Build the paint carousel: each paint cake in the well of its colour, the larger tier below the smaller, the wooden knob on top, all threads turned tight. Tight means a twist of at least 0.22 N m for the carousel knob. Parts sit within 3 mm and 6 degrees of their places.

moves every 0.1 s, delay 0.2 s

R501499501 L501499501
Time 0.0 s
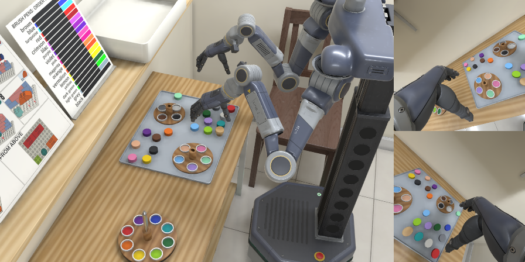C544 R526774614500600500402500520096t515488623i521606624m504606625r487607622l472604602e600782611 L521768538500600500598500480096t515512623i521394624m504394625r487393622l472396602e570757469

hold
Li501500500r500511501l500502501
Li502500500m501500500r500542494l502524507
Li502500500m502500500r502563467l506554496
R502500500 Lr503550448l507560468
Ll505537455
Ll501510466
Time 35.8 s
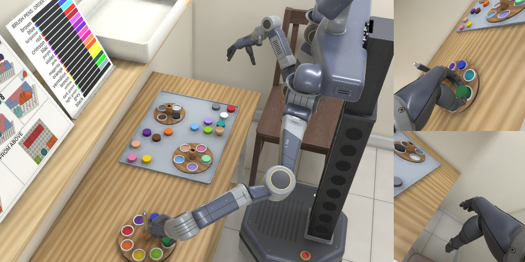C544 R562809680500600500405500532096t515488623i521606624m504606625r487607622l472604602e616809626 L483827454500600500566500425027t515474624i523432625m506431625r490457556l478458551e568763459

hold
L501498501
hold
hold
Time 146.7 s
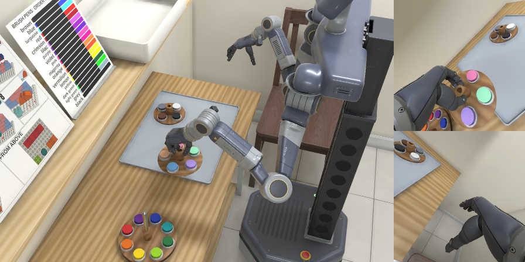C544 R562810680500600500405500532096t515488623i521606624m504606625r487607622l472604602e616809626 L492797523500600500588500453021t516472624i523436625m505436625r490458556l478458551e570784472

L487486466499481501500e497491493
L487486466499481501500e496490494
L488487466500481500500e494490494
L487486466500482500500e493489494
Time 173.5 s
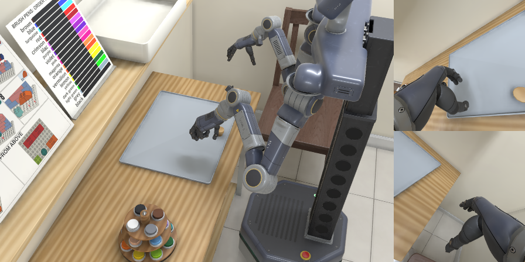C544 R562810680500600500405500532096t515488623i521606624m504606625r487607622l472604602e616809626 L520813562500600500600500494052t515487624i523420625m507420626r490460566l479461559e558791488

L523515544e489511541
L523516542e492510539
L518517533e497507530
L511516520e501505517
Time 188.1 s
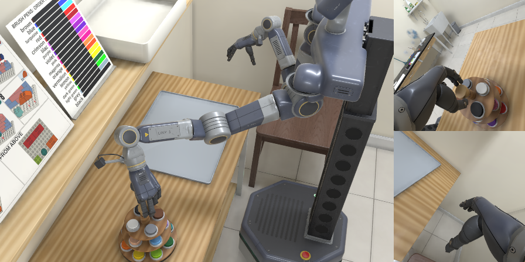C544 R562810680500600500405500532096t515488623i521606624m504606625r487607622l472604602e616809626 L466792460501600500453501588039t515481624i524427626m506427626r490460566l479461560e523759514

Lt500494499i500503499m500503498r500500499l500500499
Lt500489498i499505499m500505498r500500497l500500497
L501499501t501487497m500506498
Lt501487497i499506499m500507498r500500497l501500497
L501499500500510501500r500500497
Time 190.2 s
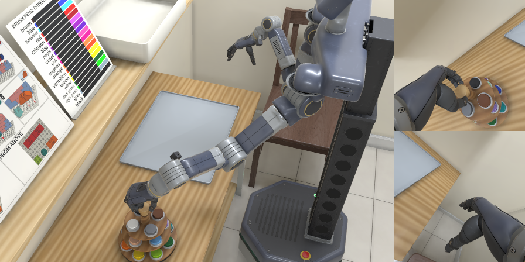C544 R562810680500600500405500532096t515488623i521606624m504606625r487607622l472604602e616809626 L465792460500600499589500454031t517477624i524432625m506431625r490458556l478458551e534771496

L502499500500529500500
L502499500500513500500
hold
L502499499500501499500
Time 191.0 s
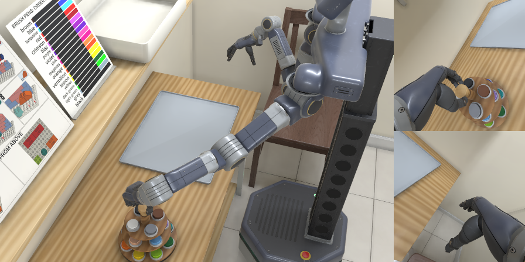C544 R562810680500600500405500532096t515488623i521606624m504606625r487607622l472604602e616809626 L466792460499600500562500421031t516477624i524431625m506431625r490457556l478458551e533758486

L501499500500494499500t501500500i500501500m500501500
L501499500500481499500t500502500i500498500m500498500e499520517
L501499500500468499500t500503500i499497500m500497500
L502500501500460499500t500503500i499497500m500496500
L502499501499455500500t500503500i500497500m500496500
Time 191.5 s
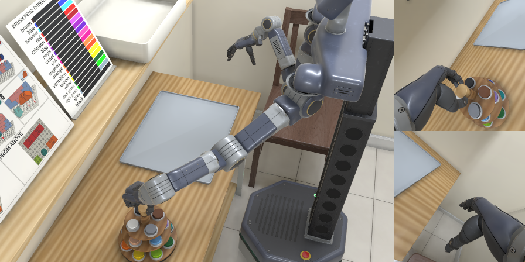C544 R562809680500600500405500532096t515488623i521606624m504606625r487607622l472604602e616809626 L465792460500600500576500436034t516479624i524429626m506430625r490457556l478458551e533767493

L502498501499453500500i500496500m500497500r500502502l500501502
L502498501500453500500r500502506l500501503
L501499501500452500500t499500500m500499500r500501505l501503504
L501499501500452500500r500500503l501501505
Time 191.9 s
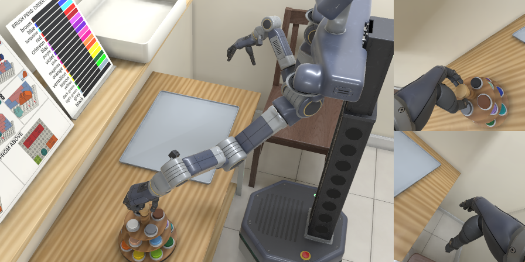C544 R562810680500600500405500532096t515488623i521606624m504606625r487607622l472604602e616809626 L466792460500600500599500490041t516482624i524426626m506426625r490458556l478459552e536778503

L501498501500452500500r500500502
L501499501500452500500r500500502l500499503
L500499501500452500500r500500502l500500502
L500499500500452499500r500500502
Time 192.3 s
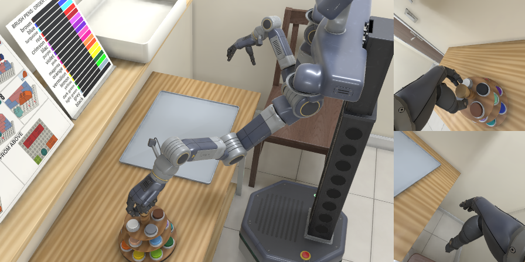C544 R562810680500600500405500532096t515488623i521606624m504606625r487607622l472604602e616809626 L466792460500600500575500566042t515482624i524424626m506425625r490459562l479460557e537783517

L501499500500452499500r500500502
L500499501499452500500r500500502
L500498500499455500500
L501498500500459500500
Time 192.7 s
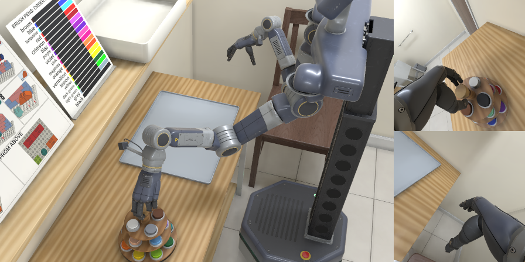C544 R562810680500600500405500532096t515488623i521606624m504606625r487607622l472604602e616809626 L466792460500600501520499598042t515482624i524424626m506425625r490459564l478461559e532778519

L502499499500463500500
L502499500500477500500
hold
hold
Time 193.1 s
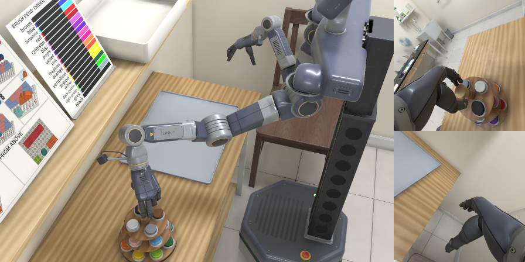C544 R562810680500600500405500532096t515488623i521606624m504606625r487607622l472604602e616809626 L465792460500600500458500591042t515482624i524424626m506425625r490459565l478461559e524761515

L501499501500500500500
hold
Lt500495500i500505500m500505500
hold
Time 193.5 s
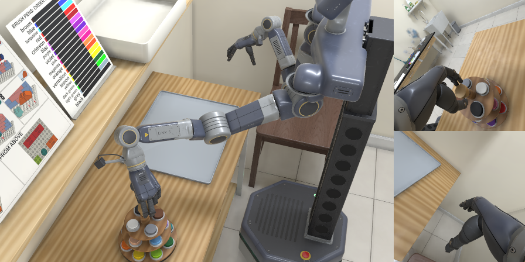C544 R562810680500600500405500532096t515488623i521606624m504606625r487607622l472604602e616809626 L465792460500600500452500588042t515482624i524424626m506425625r490459565l478461559e523758514

L502499500i500505500m500505500
Lt500496500i500505500m500504500
Lt500498500i500501500m500501500
Lt500493499i500503499m500503499r500500499l501500499
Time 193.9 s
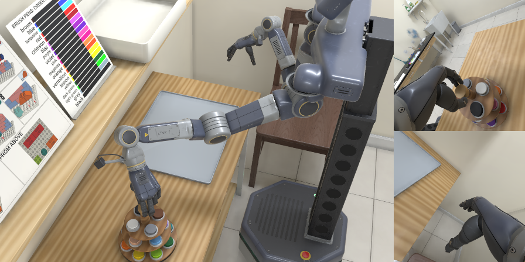C544 R562810680500600500405500532096t515488623i521606624m504606625r487607622l472604602e616809626 L465792460500600500452500588033t515478624i524430626m506430626r490459565l478461559e523758514

Lt501488498i499505499m500505498r500500497l501500497
Lt501488497i499505499
L501499500500507500500t501487497i499507499m500507498r500500497
L502499500500522500500r500500497l501500498
L502499501500534501500l501499498
L501500501500541501500t500487497r500500497l500500498
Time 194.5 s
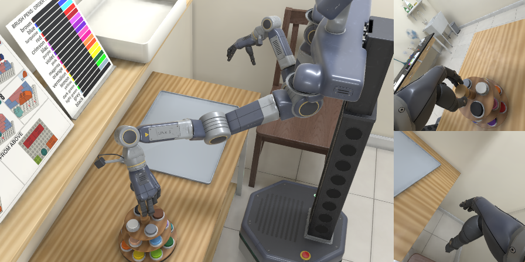C544 R562810680500600500405500532096t515488623i521606624m504606625r487607622l472604602e616809626 L465792460501600500460500592031t515476624i523431626m507430625r490460562l479461556e525764516

L501500501500546500500l500500498
L501500500500548499500r500499497l500500498
L501500500500549500500e514519500
L502500500500549500500
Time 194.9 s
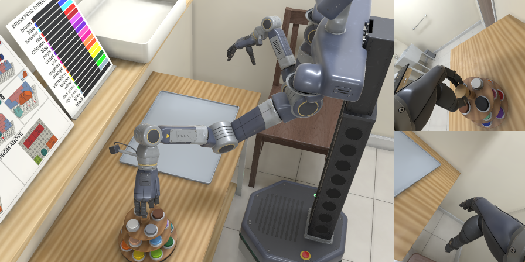C544 R562810680500600500405500532096t515488623i521606624m504606625r487607622l472604602e616809626 L466792460500600500523500597030t516476624i524431626m507430625r490460559l479460553e533779519

L502500500500548500500r500499499l500499499
L501500500500548500500
L501500500500549500500
L501499500500549500500t499487497r499499499l500499499
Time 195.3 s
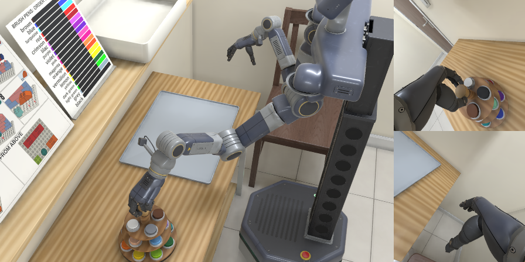C544 R562810680500600500405500532096t515488623i521606624m504606625r487607622l472604602e616809626 L466792460500600500577500563030t516476624i524431626m507431625r490459557l479460552e536783517

L501499500500549500500
L501500499500549500500
L501499499501549500500
L501499499501545499500
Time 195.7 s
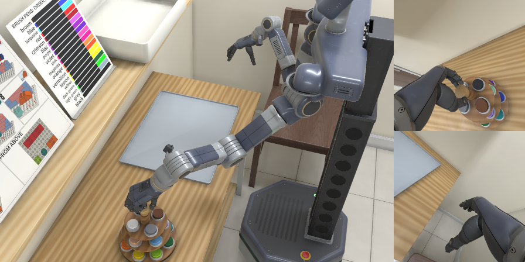C544 R562810680500600500405500532096t515488623i521606624m504606625r487607622l472604602e616809626 L466792460500600499599500485030t516477624i524431626m507431625r490458556l478458551e535776501

L501499500500541500500
L502499500500534500500
L502499500500519500500
hold
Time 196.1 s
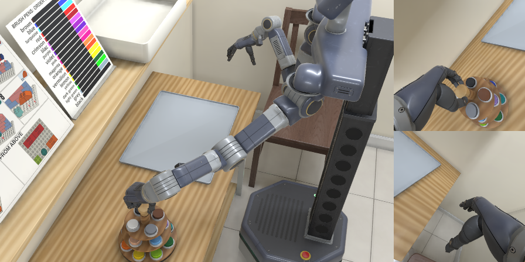C544 R562810680500600500405500532096t515488623i521606624m504606625r487607622l472604602e616809626 L466792460500600500574500433031t516477624i524431626m507431625r490457556l478458551e533764490

hold
L501499500500498499500t498488497
L501499500500494499500t499495499i500503499m500502499
L501499500500482499500t500501500i500499500m500499500
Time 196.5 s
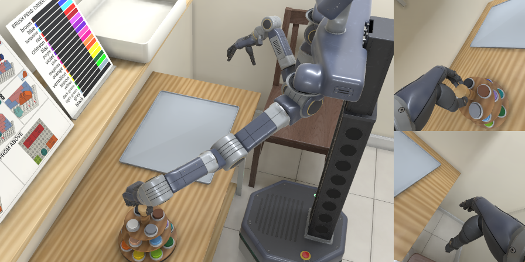C544 R562810680500600500405500532096t515488623i521606624m504606625r487607622l472604602e616809626 L466792460499600500561501421030t516477624i524431626m507431625r490457556l478458551e533758487

L501499500499469499500t501502500i500498500m500498500
L502500501500462500500t501503500i499497500m500497500e502535531
L502500502500457500500t501504500i500496500m500496500
L502499501500453499500t500504500i500495500m500496500r500502502l500501501
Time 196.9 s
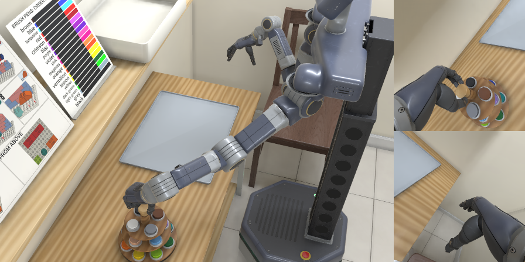C544 R562809680500600500405500532096t515488623i521606624m504606625r487607622l472604602e616809626 L465792460500600500580500440034t516478624i524429626m507430625r490457556l478458551e534767492

L502498501500452500500t499502500r500502506l501502505
L501498501499452500500i500499500r500500505l500501504
L501499501499452500500r500500503l501502504
L500499501500452500500r500500502l501502503
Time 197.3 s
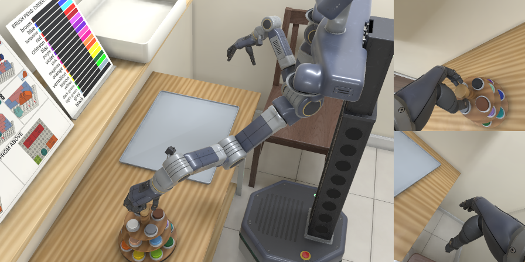C544 R562810680500600500405500532096t515488623i521606624m504606625r487607622l472604602e616809626 L466792460500600500600500506043t516482624i524424626m507425625r490459558l478459553e536780507

L500499501500452500500r500500502l501501503
L500498500500452500500r500500502
L501499500500452499500r500500502
L501499501500452499500r500500502l500500501
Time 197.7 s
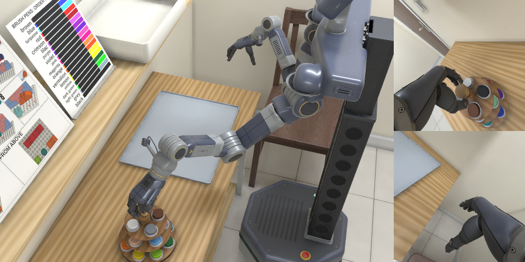C544 R562810680500600500405500532096t515488623i521606624m504606625r487607622l472604602e616809626 L466792460500600500570500571043t515482624i524424626m507425625r490459563l479462557e537783517

L500499501499452500500l500500501
L500499500499454500500
L501498500500458500500r500501501
L502498499500462500500
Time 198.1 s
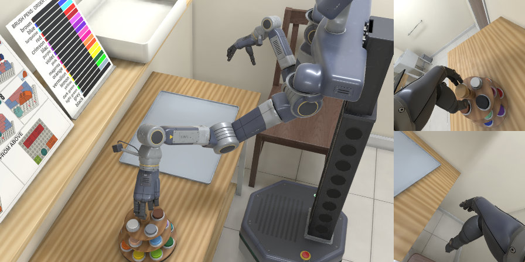C544 R562810680500600500405500532096t515488623i521606624m504606625r487607622l472604602e616809625 L466792460500600500504500600043t515482624i524424626m507425625r490459565l478461559e530775520

L502499499500475500500
hold
hold
hold
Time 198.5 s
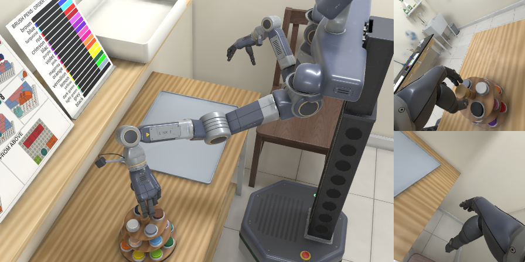C544 R562810680500600500405500532096t515488623i521606624m504606625r487607622l472604602e616809626 L466792460500600499453501588043t515482624i524424626m507425625r490460566l478461559e523759515

L501499501
hold
L501498501
hold
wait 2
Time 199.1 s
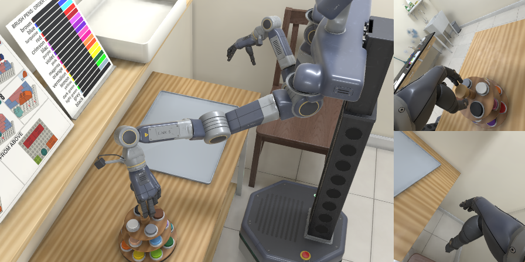C544 R562810680500600500405500532096t515488623i521606624m504606625r487607622l472604602e616809626 L465792460500600500452500588043t515482624i524424626m507425625r490460566l478461559e523758515

Lt500495500i500506500m499505500
hold
Lt500495500i500506500m500505500
Lt499496500i500504500m500504500
Lt499500500i500502500m500501500
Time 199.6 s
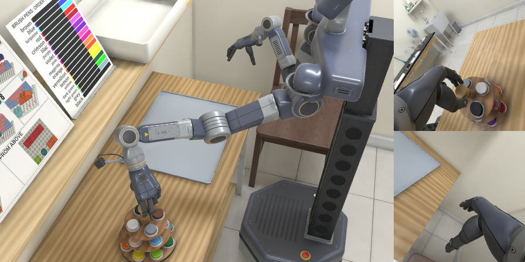C544 R562810680500600500405500532096t515488623i521606624m504606625r487607622l472604602e616809626 L465792460500600500452500588034t516478624i524429626m506429625r490460566l478461559e523758515

Lt500496499i499504499m500502499
Lt501491498i499506498m500504498r500500497l501499498
Lt501487497i499508498m500506498
L502499501500506500500r500500497l501499497
L502499501500521500500m500506498r500500497
L501499501500534500500i499508498l500500498
L501499501500542500500r500500497l500500498
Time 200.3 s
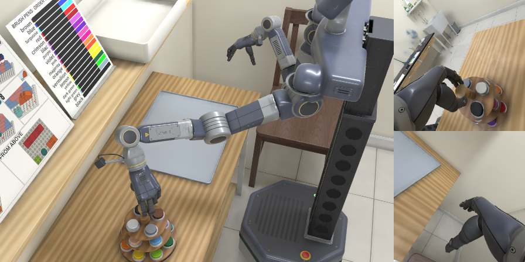C544 R562810680500600500405500532096t515488623i521606624m504606625r487607622l472604602e616809625 L466792460500600500455500589030t516476624i524431626m506431625r490460563l479460557e524760515

L501499501500546500500
L501499501500548500500r500499497l500499498
L502499501500549500500
L502499501500549500500r500499498l500499498
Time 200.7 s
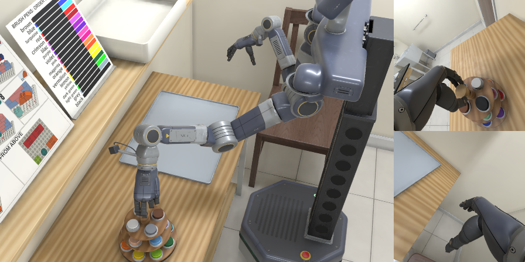C544 R562810680500600500405500532096t515488623i521606624m504606625r487607622l472604602e616809626 L466792460500600500523500597030t516476624i524431625m506431625r490460560l479460554e533779520

L502499501500549500500
L502499501500549500500
L501499501500549500500r500499499l500499499
L501499500501549500500
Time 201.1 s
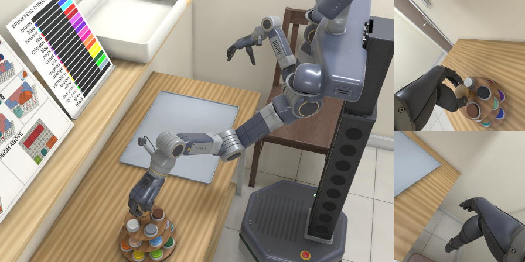C544 R562810680500600500405500532096t515488623i521606624m504606625r487607622l472604602e616809626 L466792460500600500577500563030t516476624i524431625m506431625r490459558l478459552e537783516

L502499500501549500500e493480471
L501499501500549500500r500499499
L501499501500549500500
L502499500501545500500
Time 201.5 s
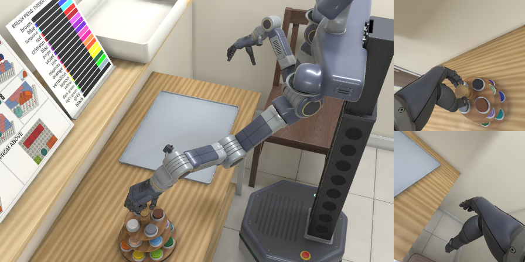C544 R562810680500600500405500532096t515488623i521606624m504606625r487607622l472604602e616809626 L466792460501600500600499494030t516476624i524431625m506431625r490458557l478458551e535778505

L502499500501540501500
L502499500500533501500
L502499501500518501500
L502499501500505500500
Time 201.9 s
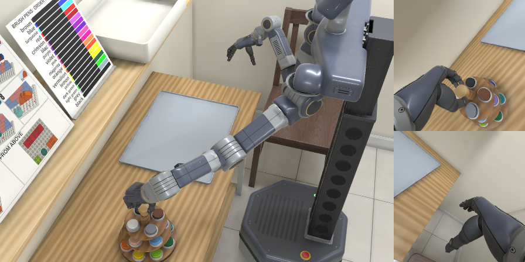C544 R562810680500600500405500532096t515488623i521606624m504606625r487607622l472604602e616809626 L466792460501600500573500432030t516477624i524432625m506431625r490457556l478458551e533763491

hold
hold
L502499500500498500500t500492498i499505499m500503499
L501499500500495500500t500498500i500501500m500501500
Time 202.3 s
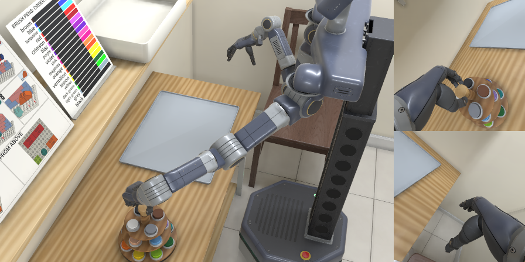C544 R562810680500600500405500532096t515488623i521606624m504606625r487607622l472604602e616809626 L466792460500600500561500421030t516477624i524432625m506431625r490457556l478458551e533758487

L501499501499482500500t500501500i500499500m500499500
L501499501499469500500t500503500i500498500m500498500
L501499501500462501500t501503500i500497500m500497500
L501499501500457501500t501504500i500497500m500497500e503532534
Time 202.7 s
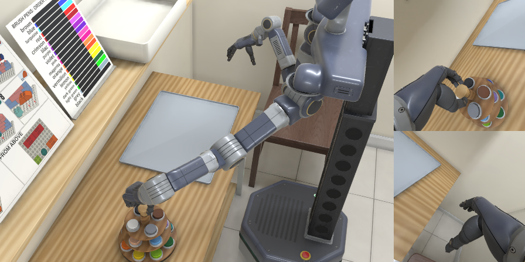C544 R562809680500600500405500532096t515488623i521606624m504606625r487607622l472604602e616809626 L466792460501600499576499435033t515478624i524430626m506429625r490457556l478458551e533767493

L501499501500453500500t500502500i500496500m500497500r500501502l500501501
L501498501500452500500m500498500r500503503l501502505
L501498501500452500500m500498500r500502506l500501503
L501499501500452500500r500501504l501501505
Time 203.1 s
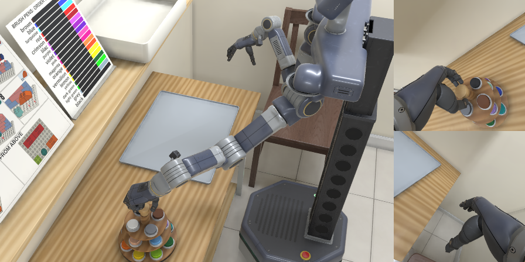C544 R562810680500600500405500532096t515488623i521606624m504606625r487607622l472604602e616809626 L466792460500600500599500487040t516482624i524427626m506426625r490458556l478458551e535777504

L501499501500452500500r500500503l501501504
L500499501500452500500r500500502
L500499500500452499500t499500500r500500502l500500502
L500499500500452499500r500500502l500500501
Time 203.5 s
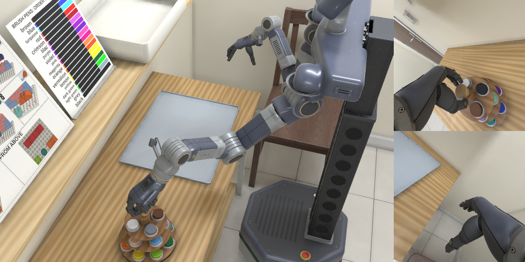C544 R562810680500600500405500532096t515488623i521606624m504606625r487607622l472604602e616809626 L466792460500600500576500565042t516482624i524425626m506424625r490460562l479460558e536783518

L500499501499451500500r500500502
L501499501499451500500r500500502
L501498500500454500500
L501498499500459500500
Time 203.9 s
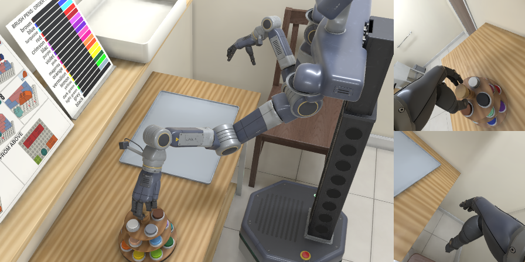C544 R562810680500600500405500532096t515488623i521606624m504606625r487607622l472604602e616809626 L466792460500600500522500598042t515482624i524425626m506424625r490460565l479461559e532778521

L501499499500463500500
L502499500500475500500
L502499501500490500500
hold
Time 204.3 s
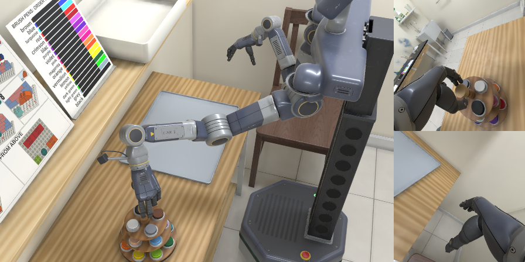C544 R562810680500600500405500532096t515488623i521606624m504606625r487607622l472604602e616809626 L465792460500600500455500589042t515482624i524425626m506424625r490460566l479461559e523759515

hold
Lt500499500i500503500m500501500
Lt500496500i500506500m500505500
Lt500496500
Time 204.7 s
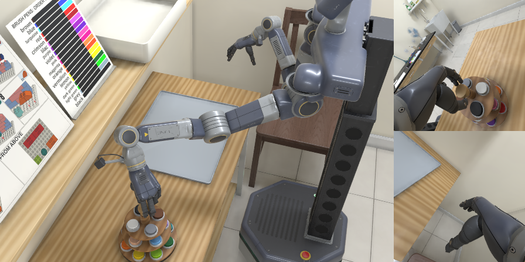C544 R562810680500600500405500532096t515488623i521606624m504606625r487607622l472604602e616809626 L466792460500600500451500587042t515482624i524426626m506424625r490460566l479461559e523758515

L501499500t500496500i500505500m500505500
Lt500497500i499501499m500504500
Lt500496500m500499500
Lt500497499i499504499m500501499
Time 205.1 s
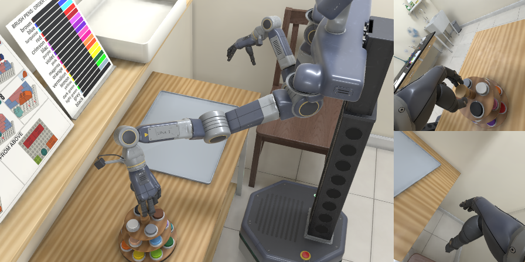C544 R562810680500600500405500532096t515488623i521606624m504606625r487607622l472604602e616809626 L466792460500600500451500587033t515478624i524430625m506430625r490460566l479461559e523758515

Lt501493498i500507499m500504498r500499498l500500498
L502499501500501500500t501489498i499509499m500507498r500500497
L501499501500512500500r500500497l501500497
L501499501500527500500t501489498r500500497
L501499501500536500500r500500497l501499498
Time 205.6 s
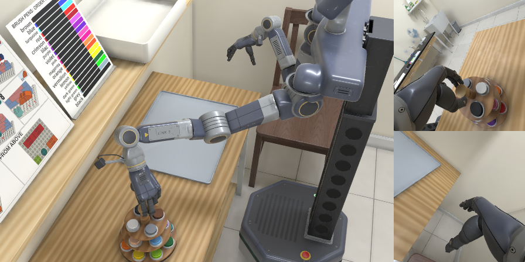C544 R562810680500600500405500532096t515488623i521606624m504606625r487607622l472604602e616809626 L466792460500600500454500589031t515477624i524431625m506430625r490460564l479461557e523758515

L501500501500543500500r500500497l500500498
L501500501500547500500r500500497l500500498
L501499501500549500500
L501500501500549500500t500489498i500508498r500499497l500499498
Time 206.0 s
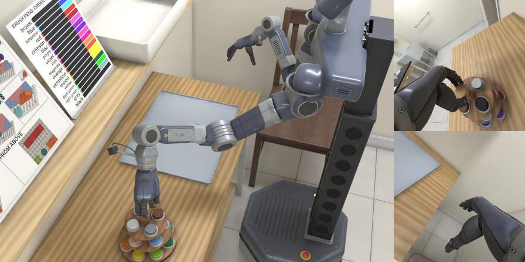C544 R562810680500600500405500532096t515488623i521606624m504606625r487607622l472604602e616809626 L466792460500600500510500599031t515476624i523431626m506430625r491460560l479460554e530773520

L501500501500549500500
L502499501500549500500
L501500501500550500500r499499499l500499499
L501500500500550500500
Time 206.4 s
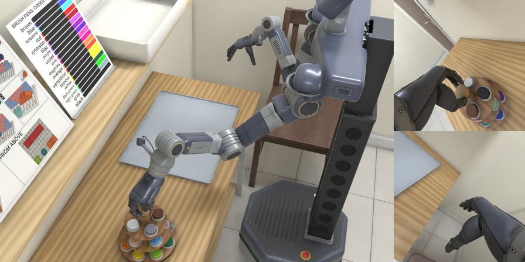C544 R562810680500600500405500532096t515488623i521606624m504606625r487607622l472604602e616809626 L466792460500600500581500559030t515476624i524431625m506430625r491459557l479459552e536783516

L501499500500549500500
L501499500501549500500i499506499r500498499
L501499501501549500500e493473468
L501499501500548501500
